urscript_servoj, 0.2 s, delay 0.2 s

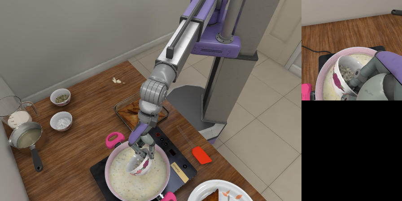R joints -75 92 258 -1 -64 75, 234 836 242, -49 39 -78, 87 26 -42, 0, tips 16 39 122, 23 52 120, 6 51 122, -8 29 64, -17 30 56. Torso joints 688. Camera 178 1133 929, 10 -61 -78, -99 -16 0
servoj([-1.3158, 1.6139, 0.258, -0.0098, -1.1087, 1.3157])
rq_move(255)
set_thumb([0.016, 0.039, 0.122])
set_index([0.023, 0.052, 0.120])
set_middle([0.006, 0.051, 0.122])
set_ring([-0.008, 0.029, 0.064])
set_little([-0.017, 0.030, 0.056])
set_torso([0.688])

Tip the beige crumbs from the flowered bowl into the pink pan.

servoj([-1.2101, 1.5841, 0.254, 0.3825, -1.0822, 1.2014])
set_thumb([0.025, 0.070, 0.103])
set_index([0.020, 0.039, 0.115])
set_middle([0.004, 0.037, 0.114])
set_ring([-0.008, 0.029, 0.063])
set_little([-0.017, 0.031, 0.057])
